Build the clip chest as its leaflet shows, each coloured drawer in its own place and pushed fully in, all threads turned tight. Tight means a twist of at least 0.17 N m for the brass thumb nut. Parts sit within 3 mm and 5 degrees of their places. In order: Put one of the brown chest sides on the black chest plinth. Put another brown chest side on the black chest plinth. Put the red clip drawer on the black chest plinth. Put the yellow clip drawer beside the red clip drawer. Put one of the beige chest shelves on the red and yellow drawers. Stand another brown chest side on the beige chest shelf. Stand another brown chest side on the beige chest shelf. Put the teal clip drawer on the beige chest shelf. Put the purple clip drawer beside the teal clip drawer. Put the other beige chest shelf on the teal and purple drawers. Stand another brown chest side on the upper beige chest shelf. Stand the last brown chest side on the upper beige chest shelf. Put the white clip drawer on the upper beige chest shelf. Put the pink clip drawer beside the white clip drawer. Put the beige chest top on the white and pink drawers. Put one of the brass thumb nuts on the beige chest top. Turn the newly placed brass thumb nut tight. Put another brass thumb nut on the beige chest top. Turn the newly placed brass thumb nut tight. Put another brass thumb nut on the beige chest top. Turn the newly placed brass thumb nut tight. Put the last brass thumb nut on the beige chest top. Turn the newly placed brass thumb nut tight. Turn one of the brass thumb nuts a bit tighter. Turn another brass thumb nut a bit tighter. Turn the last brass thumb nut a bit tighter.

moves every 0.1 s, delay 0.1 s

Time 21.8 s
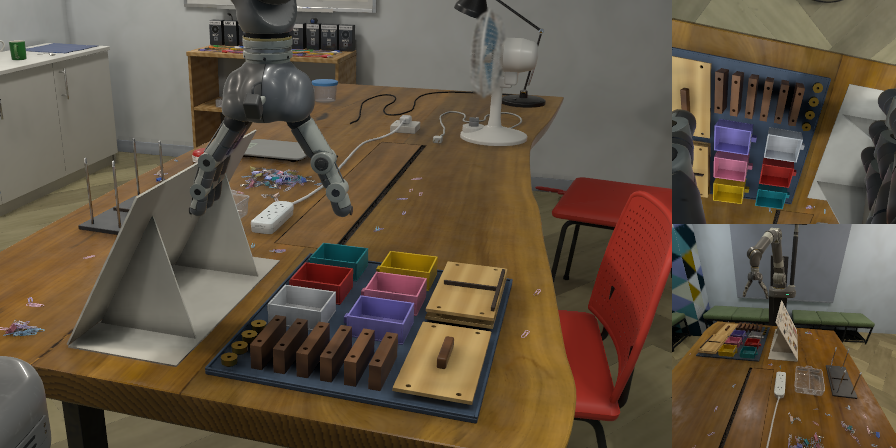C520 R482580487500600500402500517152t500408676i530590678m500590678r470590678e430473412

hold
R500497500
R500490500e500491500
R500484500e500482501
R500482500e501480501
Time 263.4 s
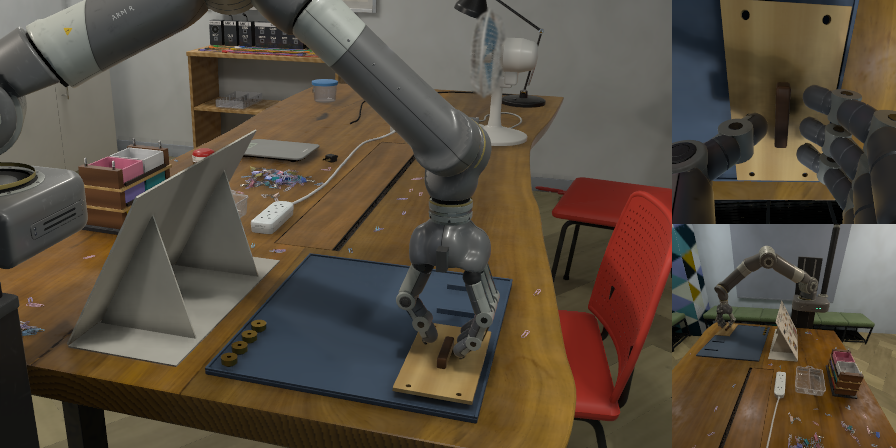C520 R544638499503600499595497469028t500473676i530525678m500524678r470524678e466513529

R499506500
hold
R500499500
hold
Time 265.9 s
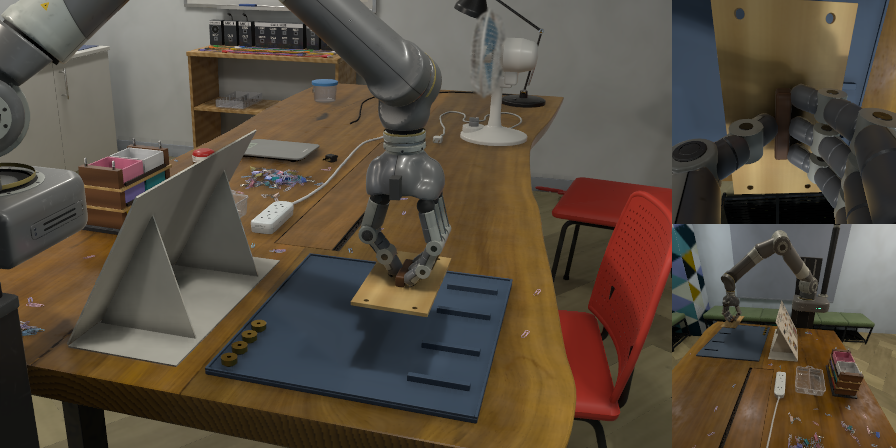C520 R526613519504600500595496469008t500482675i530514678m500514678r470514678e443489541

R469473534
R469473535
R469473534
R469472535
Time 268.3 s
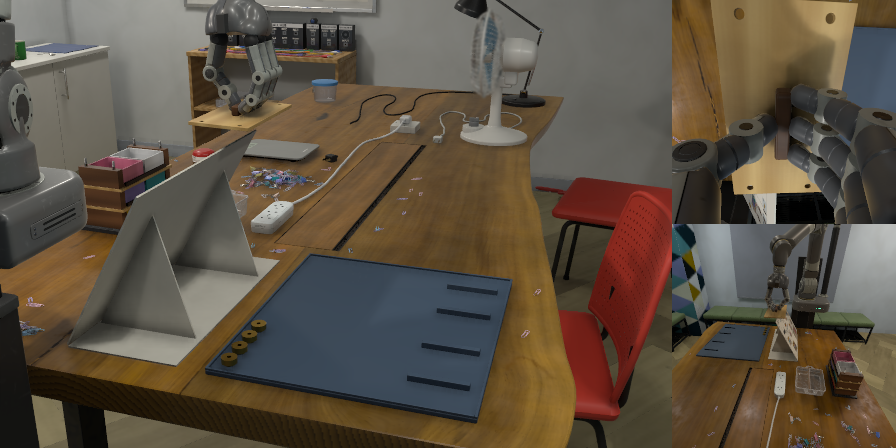C520 R458569595504600499594496467008t500482675i530514678m500514678r470514678e388463533

R465503540
R464505539e488505520
R465508539e487506522
R465511539e490507522
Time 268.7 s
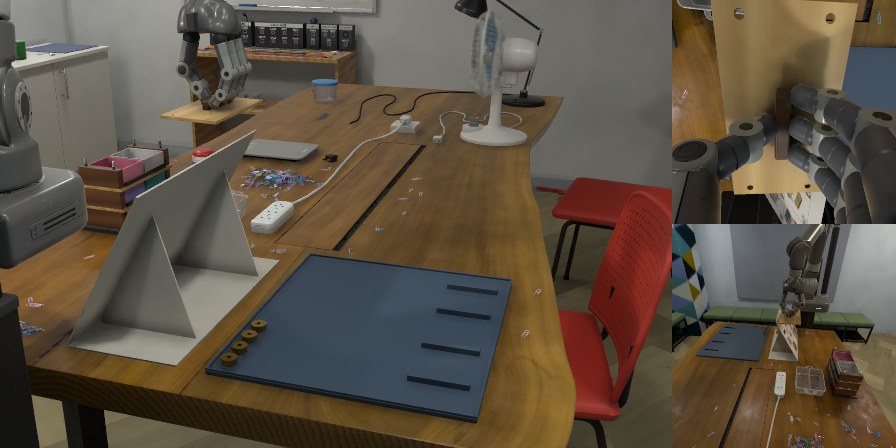C520 R444571610504600499594496467008t500482675i530514678m500514678r470514678e385464539

R466512538
R466513537
R466515538
R466516538
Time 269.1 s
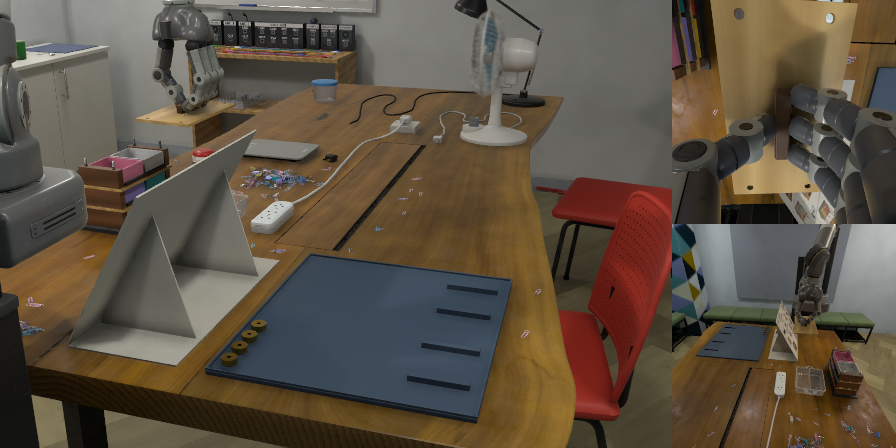C520 R427577629504600499594496467008t500482675i530514678m500514678r470514678e379469552

R466515537
R466515537
R467515537i500489495
R467516538
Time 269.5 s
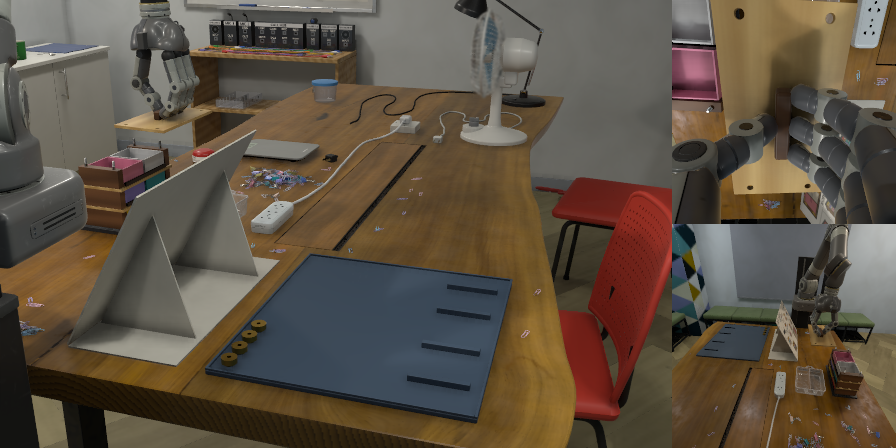C520 R412584646504600499594496467008t500482675i530514678m500514678r470514678e373477564

R467516537501501500500
R466516537
R466516538
R467516538
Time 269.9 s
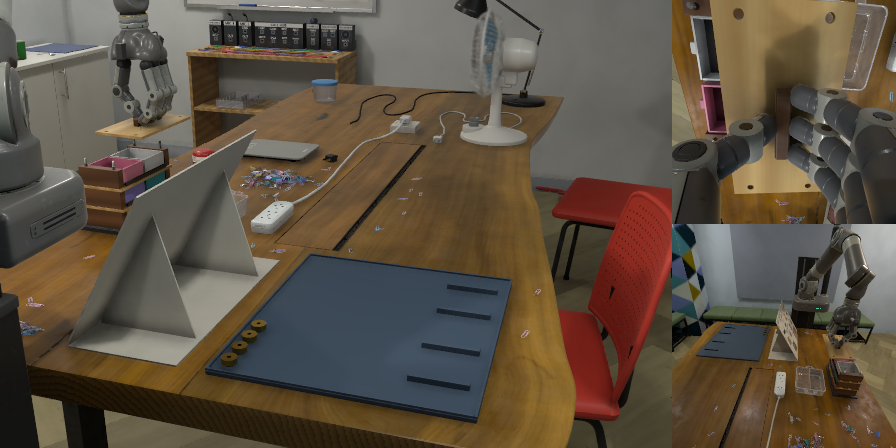C520 R399591661504600499594496466008t500482676i530513678m500514678r470514678e368484573

R467516537
R469515535
R472513531
R480510523
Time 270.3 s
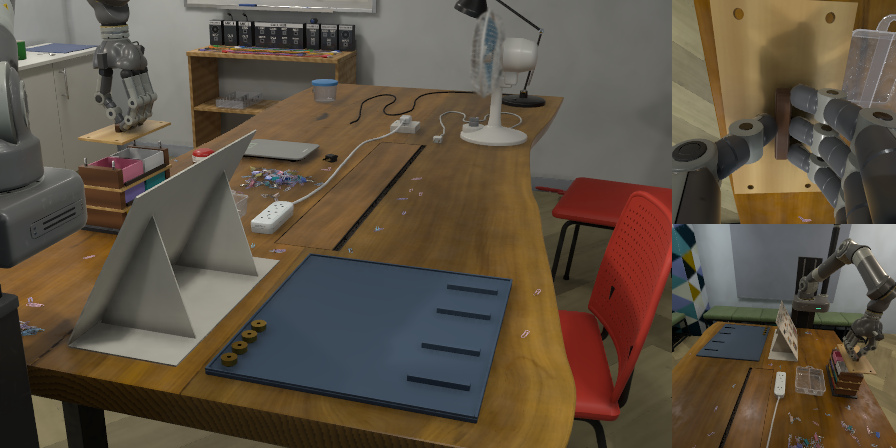C520 R384598677504600499594496466008t500482676i530513678m500514678r470515678e364498584

R489506514
R496501506
hold
hold
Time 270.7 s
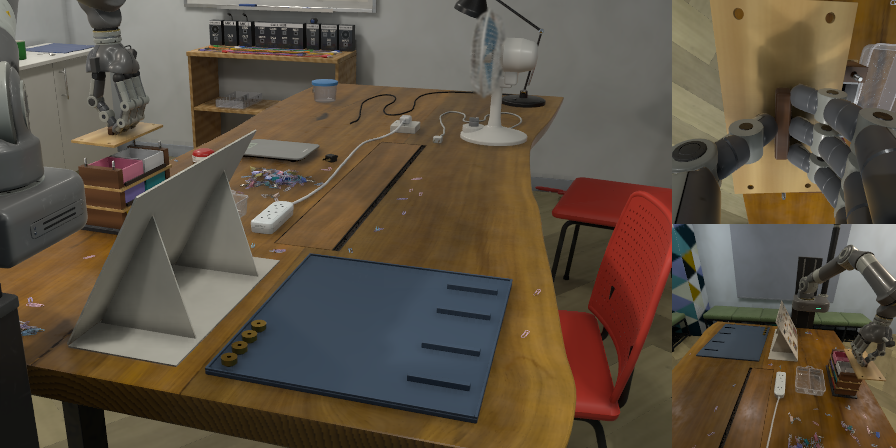C520 R380600682504600499594496466008t500482676i530513678m500514678r470515678e362505589

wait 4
R501499500
hold
hold
hold
R502501495500501500500
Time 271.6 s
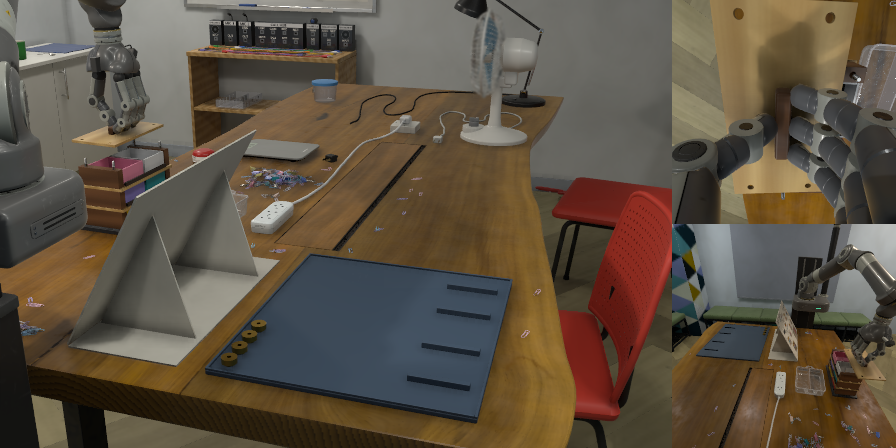C520 R380600682504600500594497466008t500482676i530513678m500514678r470515678e362504588

R505502488
R507502480
R509502476499501499500
R509502474499501498500
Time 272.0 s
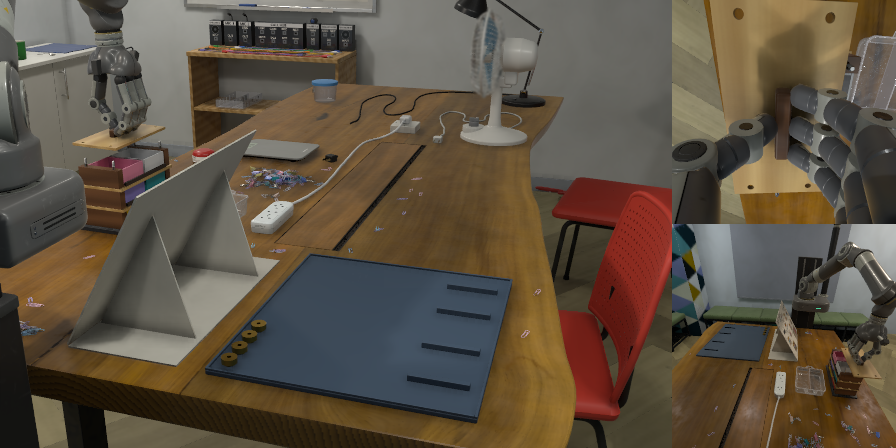C520 R382601676504600500594496465008t500482676i530513678m500514678r470515678e362498584

R509503475
R507505481
R505506490
R502507497
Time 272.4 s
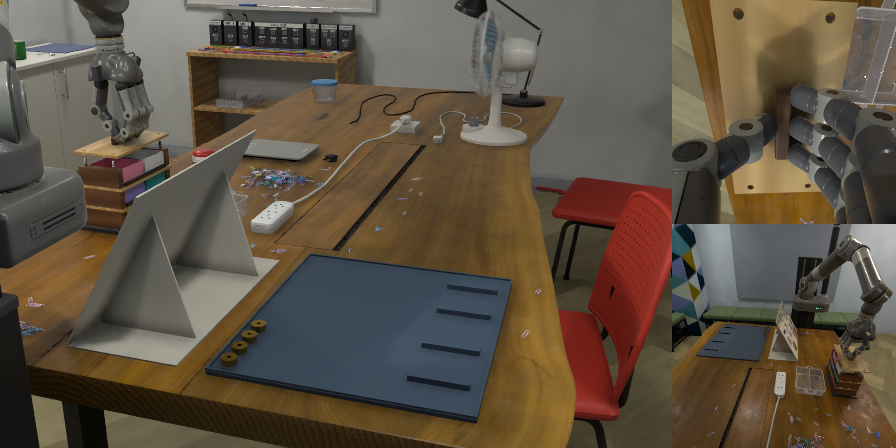C520 R386603667505600499593495465008t500482675i530513678m500514678r470515678e361493580

R500508499
R500508499
R500508500
R500508500
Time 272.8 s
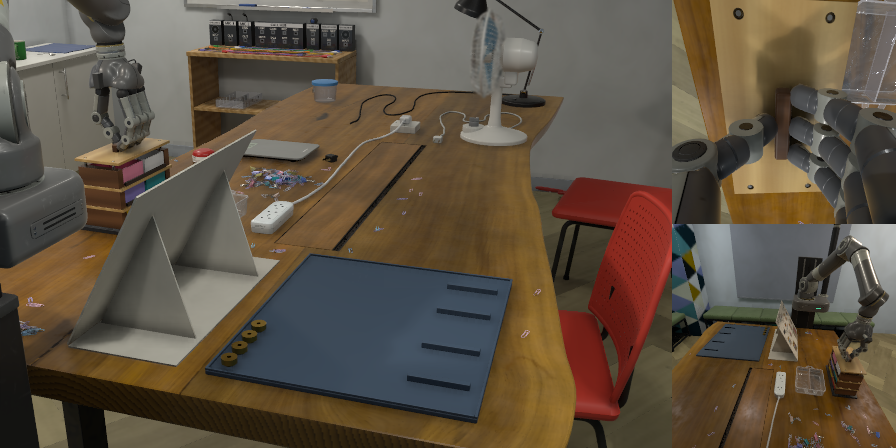C520 R386607666505600499593495465008t500482675i530513678m500514678r470515678e361495581

R500508500
hold
R500501500
hold
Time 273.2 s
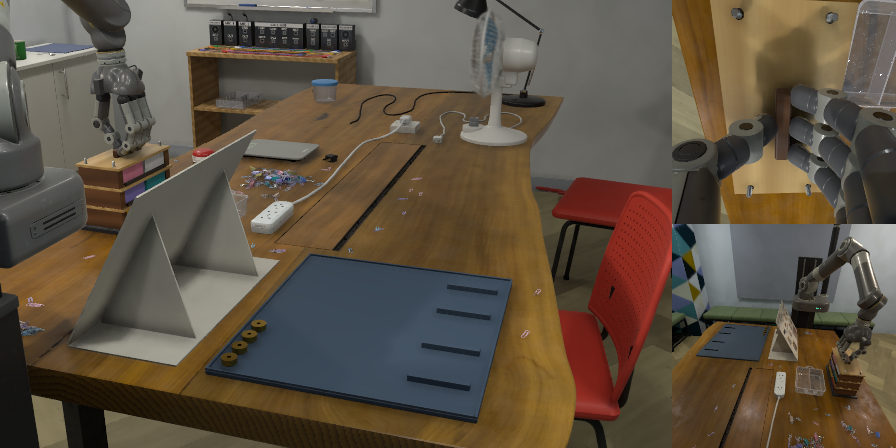C520 R386609666505600499593495465008t500482675i530513678m500514678r470514678e361495582

hold
R500500500
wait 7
Rt500513495i500493497m500492497r500493498
Rt500504498i500498499m500498499r500498499
R500501500t500499500i500501500m500501500r500501500
Rt500498500i500502500m500502500r500502500
Rt500497500i500503500m500503500r500503500
Rt500495500i500505500m500505500r500505500
Rt500489500i500511500m500510500r500509500
Rt500487500i500509500
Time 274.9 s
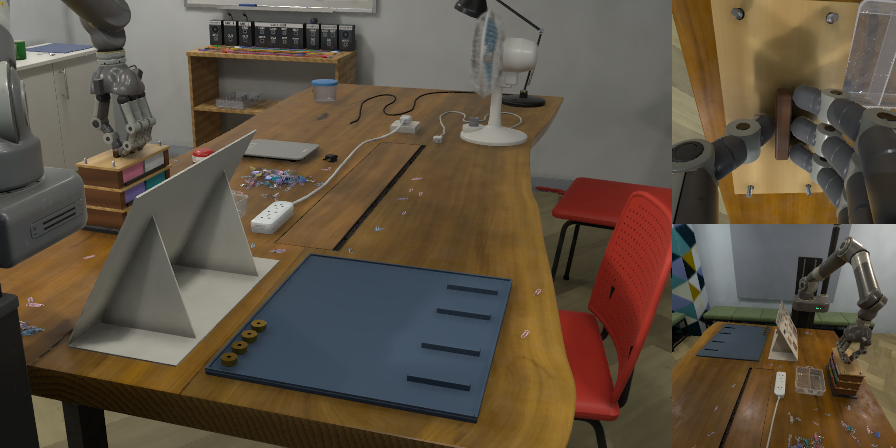C520 R386609666505600499593495465014t500480675i530517678m500517678r470518678e361495582

Rt500487501
Rt500490501
Rt500493501
hold
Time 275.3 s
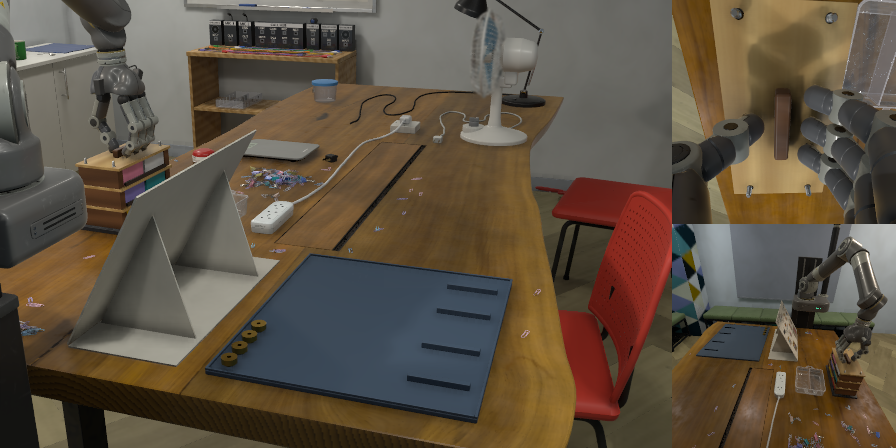C520 R386609666505600499593495465033t500469675i530526678m500526678r470525678e361495582

R500499500
R500492500t500498501
R502484498t500502501
R511473493500498499500t500506500
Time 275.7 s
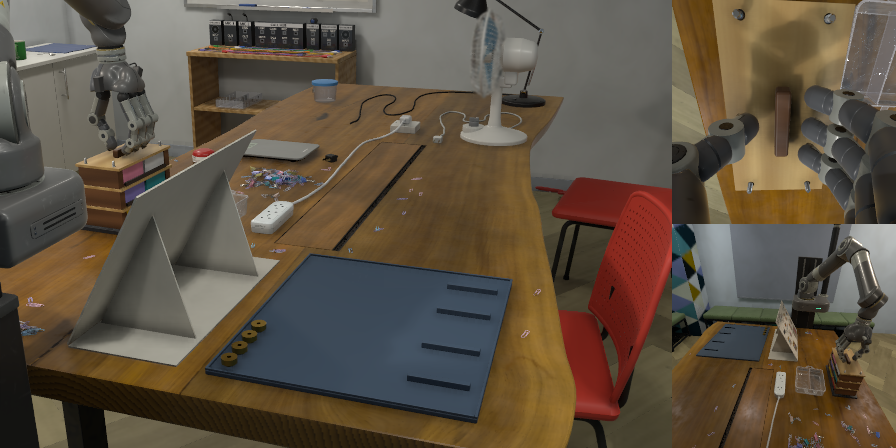C520 R386607666505600499593495465038t500465676i530526678m500526678r470526678e361495581

R522467487500496500500
R533471479500494501500
R540478473500492501500t500503500
R542481469499492500500
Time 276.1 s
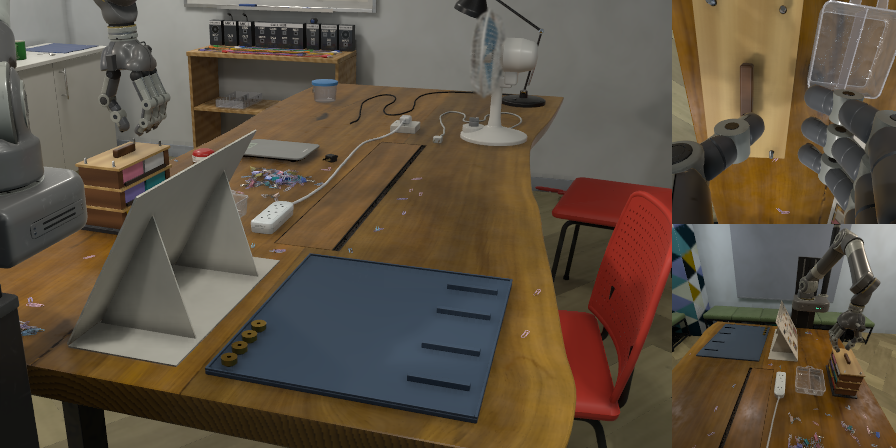C520 R397595659505600500596495472033t500470676i530526678m500526678r470526678e366486574

R540481468499492500500
R539481466499492501500
R538482464499492501500
R536483462500492500500
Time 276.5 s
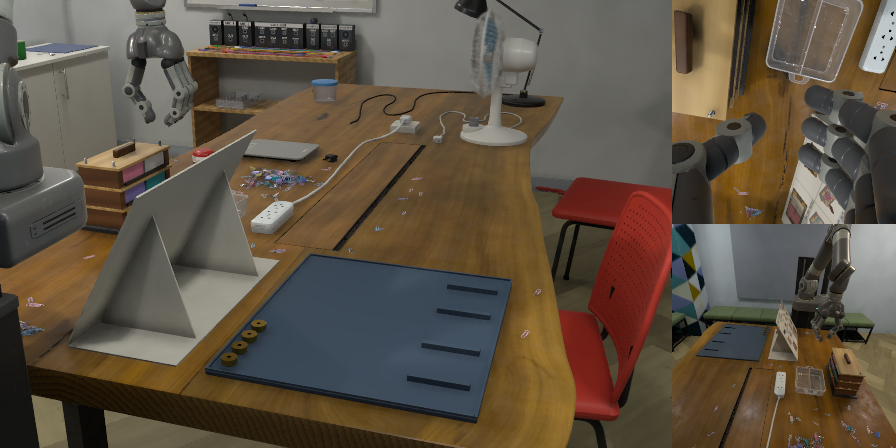C520 R417585642504600500599496486031t500472676i530526678m500526678r470526678e377474561

R535483461500492500500
R533483460499492500500
R533484459499492500500
R531485457499492501500
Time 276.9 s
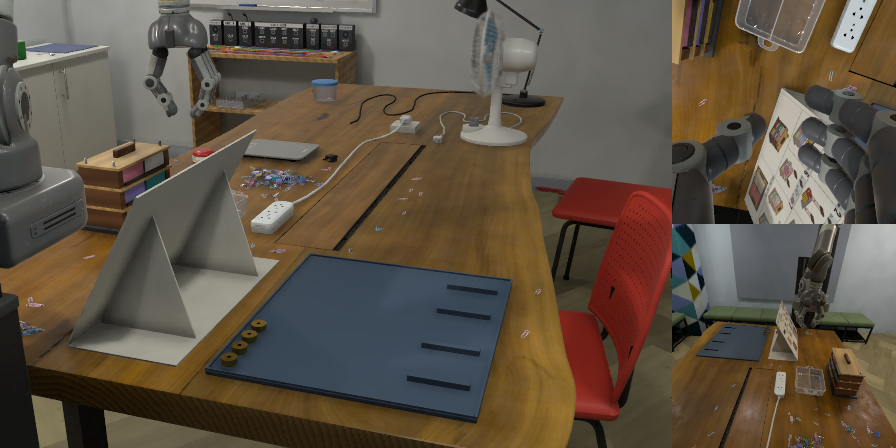C520 R430579627504600501600496497031t500472676i530526678m500526678r470526678e382468550

R529486456499493501500
R528487455499493500500
R527489454499492500500
R526493453499493500500
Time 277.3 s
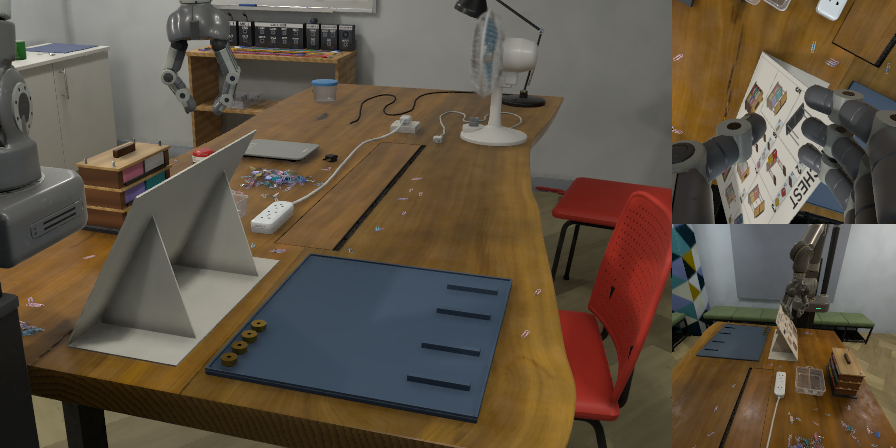C520 R444572604503600502599497511031t500472676i530526678m500526678r470526678e387462532

R525497452498493501500
R524499450498493501500
R522501450499493500500
R521501449499493500500
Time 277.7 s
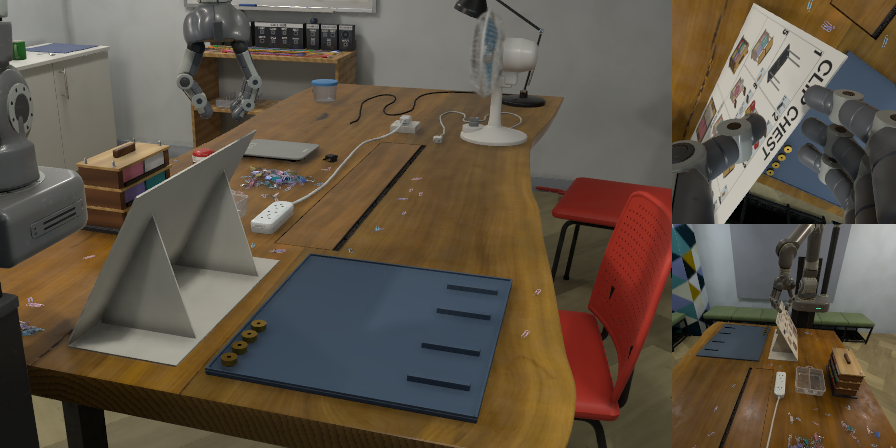C520 R455572582502600501598498521031t500472676i530526678m500526678r470526678e389460520

R520502450499493500500
R520505450499493500500
R518510450499494501500
R516516451499494501500
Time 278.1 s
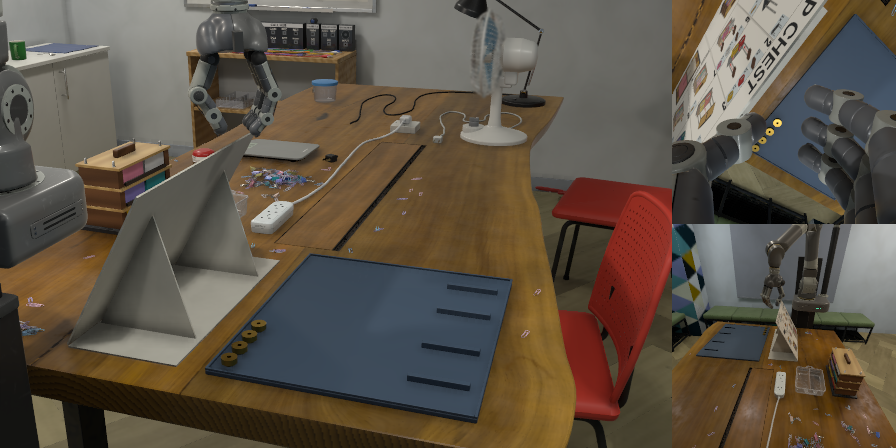C520 R464574560501600501595499532031t500472676i530526678m500526678r470526678e389459512

R515522453499494500500
R513529456499495500500
R511534459499496500500
R510536462499496499500
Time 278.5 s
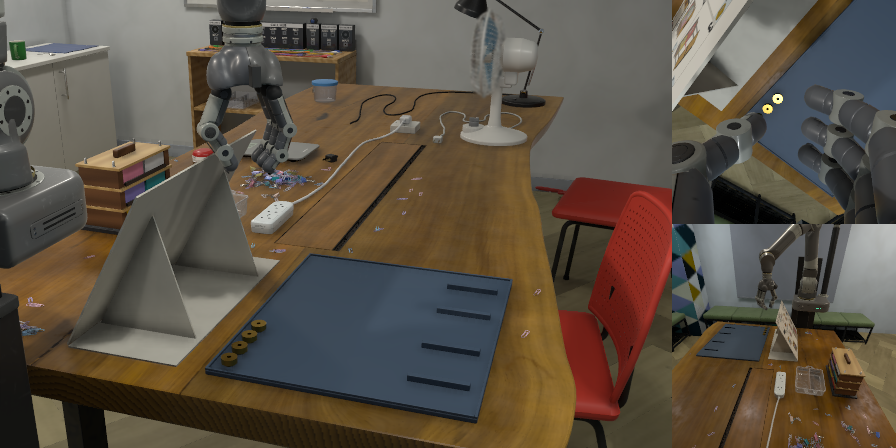C520 R469587540499600501592500540031t500472676i530526678m500526678r470526678e393460517

R510538465499496499500
R507544474500497500500
R504550484500498500500e535516540
R502554493
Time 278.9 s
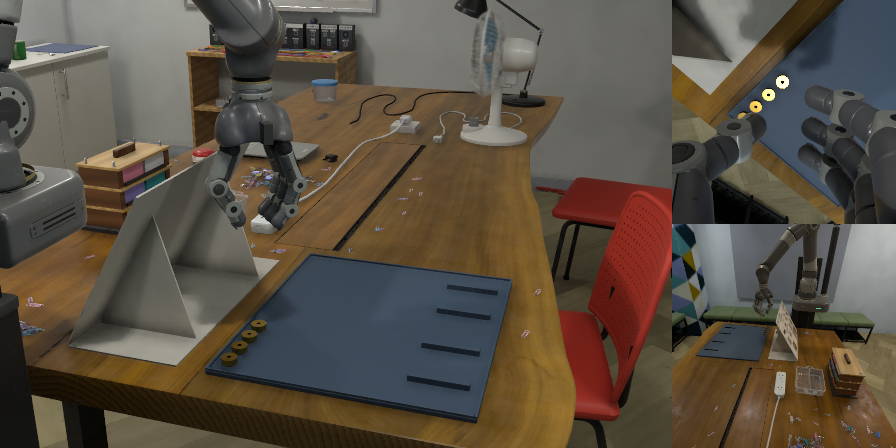C520 R472606528499600500590501544031t500472676i530526678m500526678r470526678e406465533

R500554499
R500551500
R500545501
R499532502
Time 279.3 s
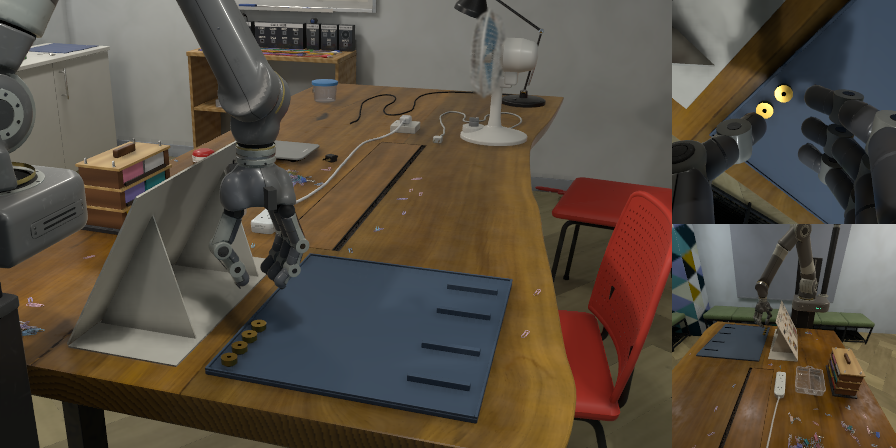C520 R473627527499600500590501544031t500472676i530526678m500526678r470526678e420473541

R499519502
R500508502
hold
hold
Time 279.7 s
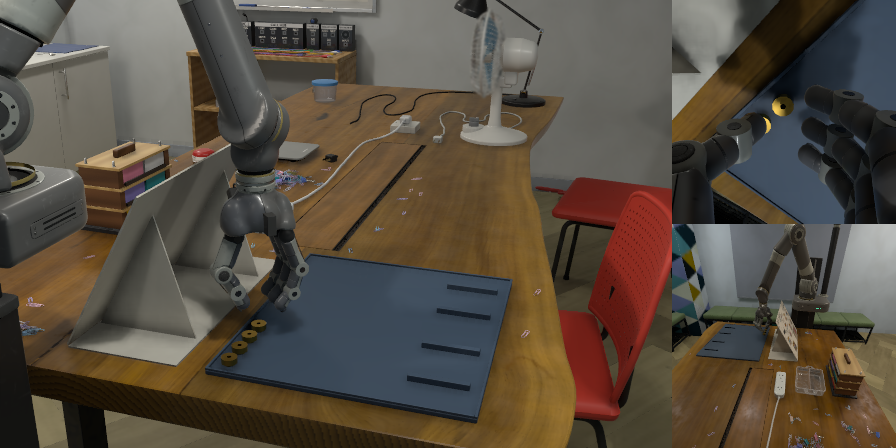C520 R473634527500600500590500544031t500472676i530526678m500526678r470526678e428478542

hold
R499505500500498499500
R499512501500496499500
R499518501500496500500
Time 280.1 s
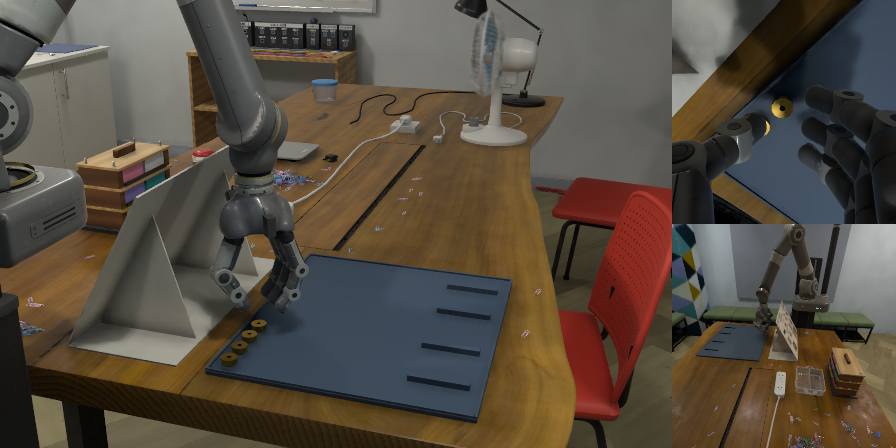C520 R472637528500600500588500547031t500472676i530526678m500526678r470526678e431479542

R500520500
R501516500
R503509502
R504504503
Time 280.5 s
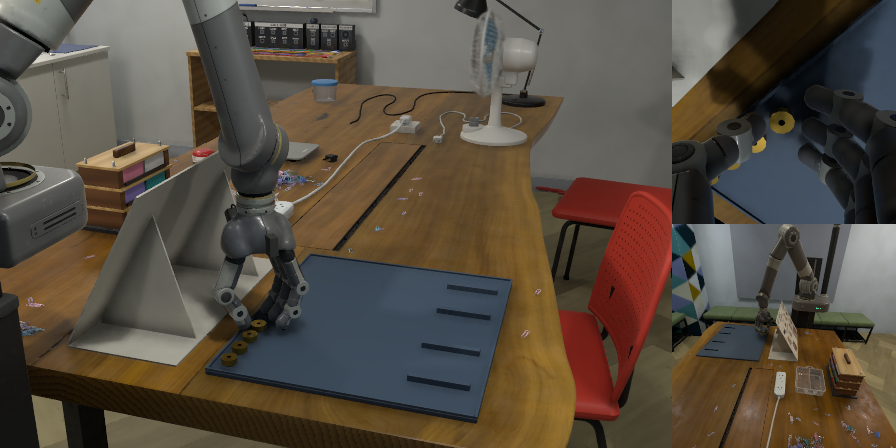C520 R473644528500600500587500548031t500472676i530526678m500526678r470526678e437483541

R505502503
R503503502
R501504500
hold
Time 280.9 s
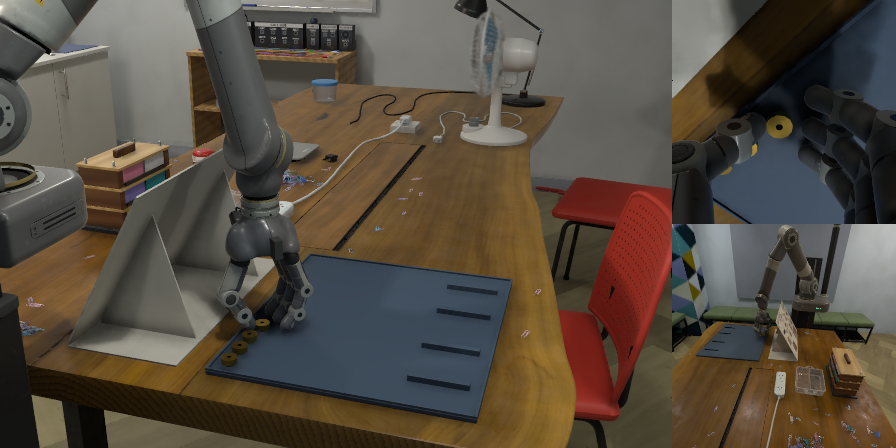C520 R474645529500600500588500548031t500472676i530526678m500526678r470526678e438485542

hold
hold
Rt500505500i500494500m500495500r500495500
hold
Rt500506500m500495500r500495500
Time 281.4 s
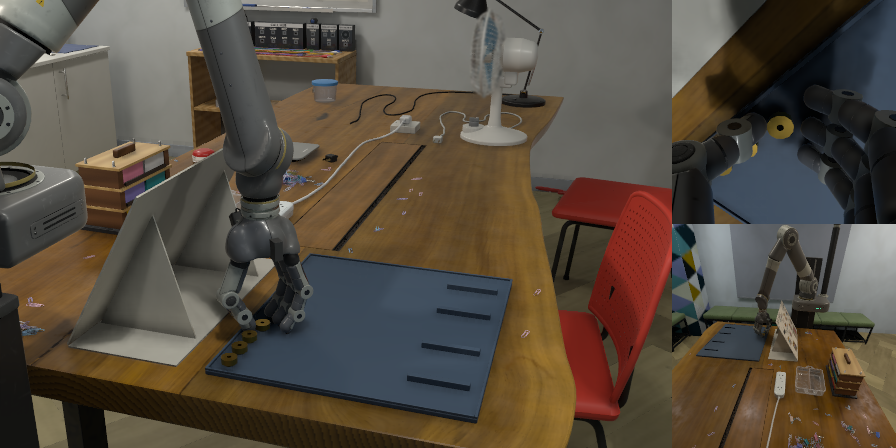C520 R474645529500600500588500548027t500473676i530522678m500523678r470523678e438485542

R501501501t500506500i500494500m500494500r500495500
Rt500506500m500495500r500495500
Rt500504499i500499500m500499500r500499500
Rt500508497i500499499m500497499r500499499
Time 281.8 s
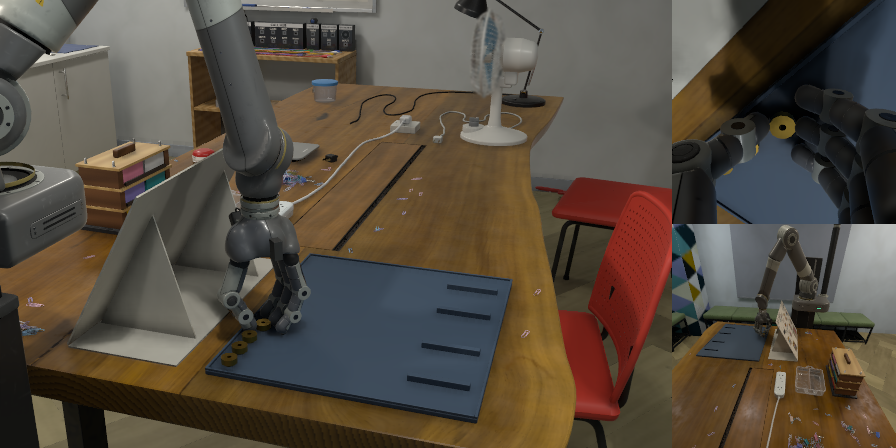C520 R474645529500600500588500548022t500475677i530517678m500520679r470518678e438485542

Rt500512495i500497498m500495497r500498498
R501497501t500513495i500496498m500494497r500496498
R500490500t500512496i500495499m500492498r500496499
R500477500t500507498i500498500m500490497r500498500
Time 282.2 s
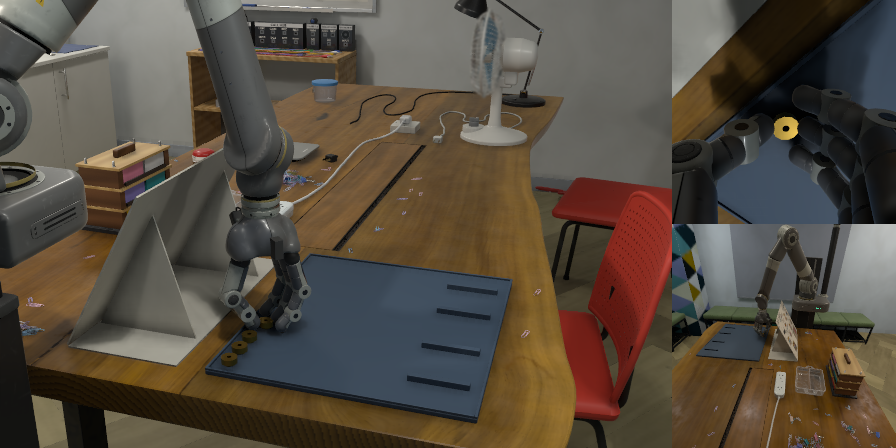C520 R474643529500600500588500548020t500480675i530514677m500523679r470515676e437483542

R500462500t500502500i500501501m500490498r500501501
R500452500t500501500m500490497
R499448500t500502499m500489496
R500446500t500505499i500500499r500500499
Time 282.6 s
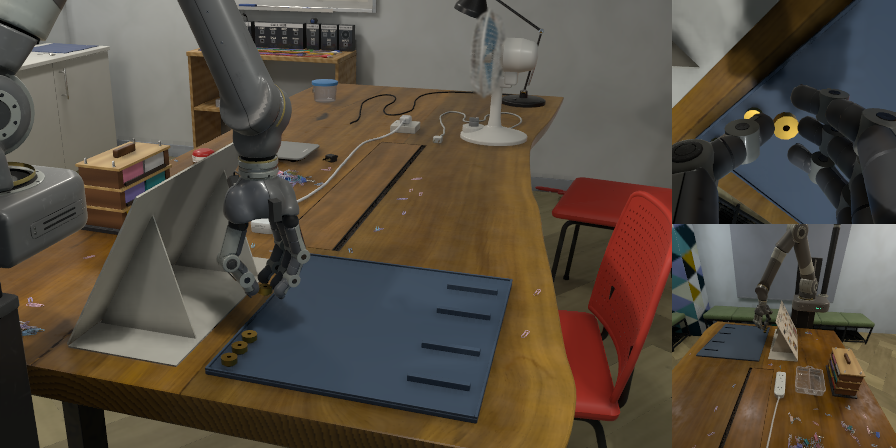C520 R474623529501600501587499548020t500479676i530515677m500522679r470516677e419472540

R500445500t500507497i500499499r500499499e456478483
R499446504499498501500t500509497i500498499r500498499
R498448511499494501500m500490497
R497453522499489501500t500509497
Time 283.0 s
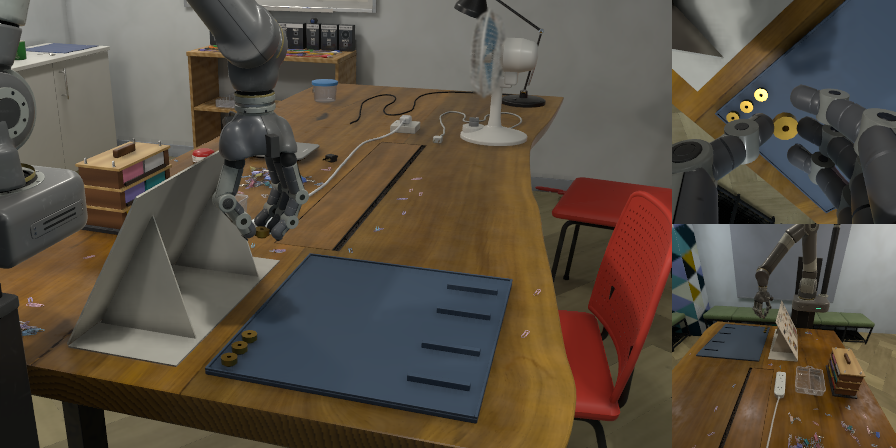C520 R474602530501600501586499551020t500479675i530514676m500522678r470515676e405465532

R495460534499484501500i500499500m500488497r500499500
R493465542499481501500i500499500m500487496r500499500
R492467544499479501500
R491468544500478501500
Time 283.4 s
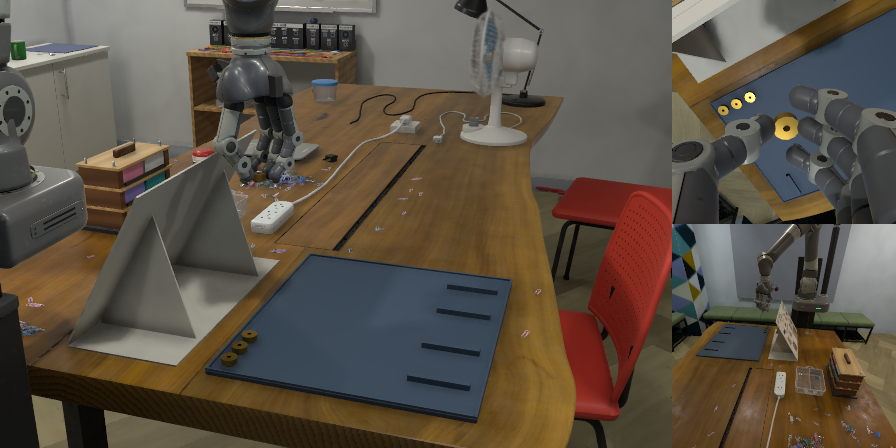C520 R471585545501600500571500570019t500480675i530513676m500523679r470513676e394460520

R490470546500477501500
R489476548500475500500
R488485551500473500500
R486491553500472501500
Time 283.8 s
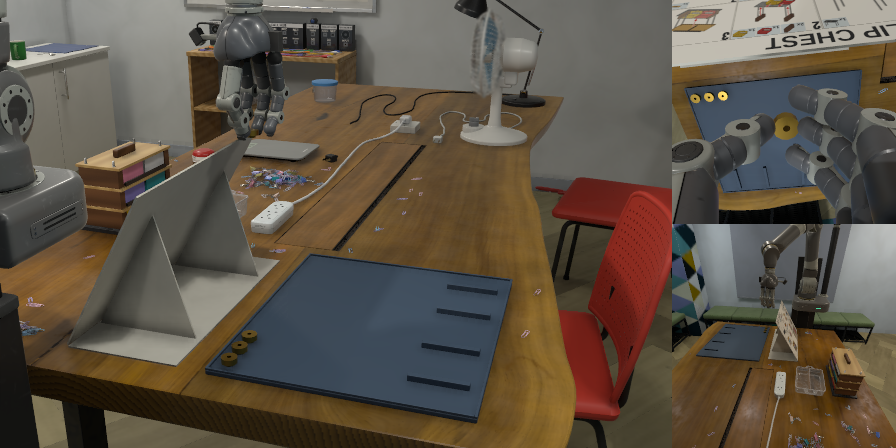C520 R466572569501600500535500594019t500480675i530512676m500523679r470513676e391460521

R485495553500472501500
R485498552501471500500
R484499552501470500500
R483500553501470500500
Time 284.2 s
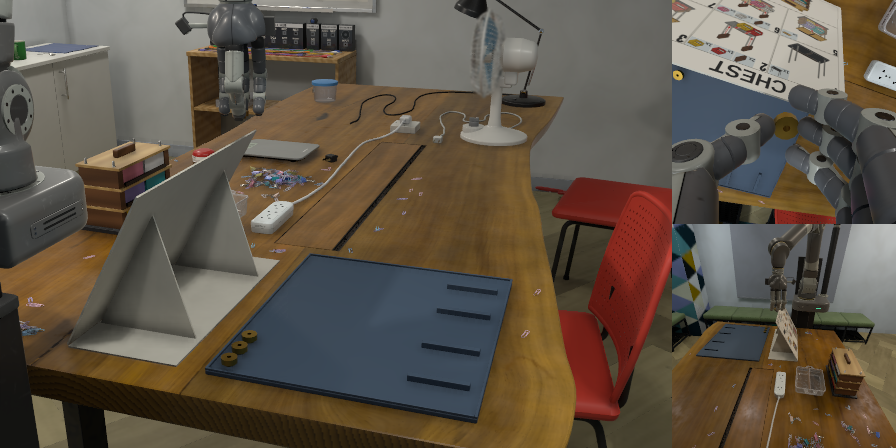C520 R459571592500600500491500600019t500480675i530512676m500523679r470513676e392462532

R482502552500469500500
R480504551500469501500
R480507550501469501500
R479510549501468500500e499512529
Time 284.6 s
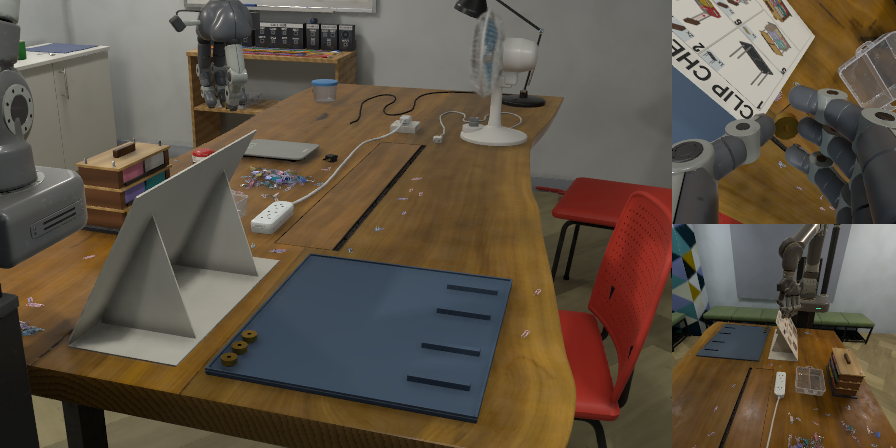C520 R451573615500600499446501584019t500480675i530512676m500523679r470513676e393467545

R478513548501468500500i500499500m500486495r500499500
R476514548501468500500
R477515546501467500500
R475516545501466500500
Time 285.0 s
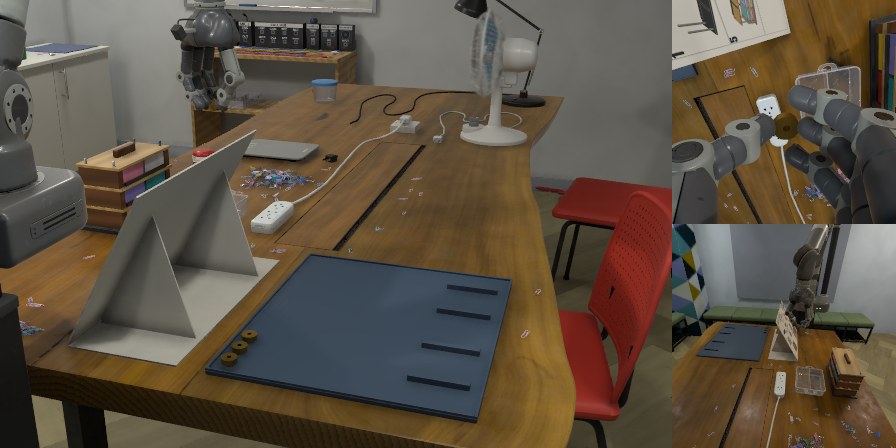C520 R440579637500600499412500547019t500480675i530512676m500522679r470512676e393474558

R473516545501466500500
R472517544501466500500
R471517542502465500500
R470517541502465500500
